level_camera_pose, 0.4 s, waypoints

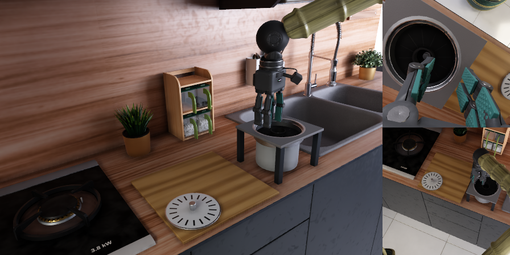R 211 329 819, 0 100 0, -71 0 -71, 52. Camera 507, -2 39 92, 100 6 0
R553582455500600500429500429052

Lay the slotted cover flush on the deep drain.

R523586430500600500429500429042
